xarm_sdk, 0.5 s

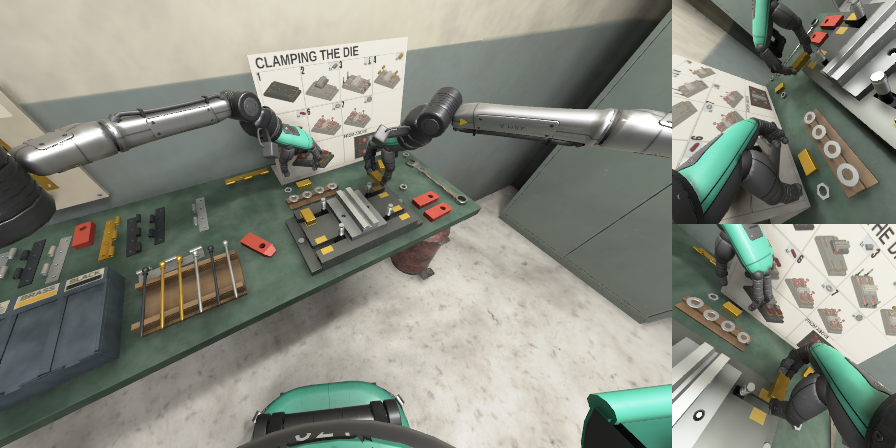R 602 -162 69, 1 0 -100, 92 39 1, 35, tips 15 20 124, 24 70 125, 6 70 125, -9 41 57, -21 41 52. L 657 37 60, 21 6 -98, -38 93 -2, 62, tips 15 -8 125, 24 -85 125, 6 -85 125, -10 -40 66, -21 -39 59. Base. Camera 143 -8 427, 64 -7 -76, -9 -100 1
right.set_servo_cartesian([601.6, -162.1, 69.2, 179.6, 0.0, 112.8])
right.set_gripper_position(306)
right.move_thumb(15.4, 20.3, 124.3)
right.move_index(23.5, 69.9, 125.4)
right.move_middle(5.9, 69.7, 125.0)
right.move_ring(-9.4, 40.9, 56.9)
right.move_little(-21.5, 40.7, 52.0)
left.set_servo_cartesian([657.0, 37.0, 59.8, -178.6, 12.6, -157.4])
left.set_gripper_position(549)
left.move_thumb(14.7, -8.0, 124.6)
left.move_index(23.7, -85.0, 125.4)
left.move_middle(6.0, -85.0, 125.4)
left.move_ring(-10.2, -39.9, 66.0)
left.move_little(-21.2, -39.3, 59.2)
base.move(0.0, 0.0, 0.0)

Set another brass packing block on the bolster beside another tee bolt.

right.set_servo_cartesian([573.4, -168.5, 65.6, 180.1, -0.2, 113.0])
right.set_gripper_position(174)
right.move_thumb(17.4, 44.3, 118.2)
right.move_index(22.8, 57.4, 122.4)
right.move_middle(5.5, 58.3, 121.1)
right.move_ring(-10.3, 42.6, 55.9)
right.move_little(-21.3, 41.1, 51.6)
left.set_servo_cartesian([657.2, 37.2, 59.7, -178.6, 12.6, -157.4])
left.move_thumb(14.7, -8.1, 124.6)
left.move_index(23.7, -84.6, 125.3)
left.move_middle(6.0, -84.7, 125.4)
left.move_ring(-10.3, -39.8, 65.9)
left.move_little(-20.9, -39.4, 59.3)
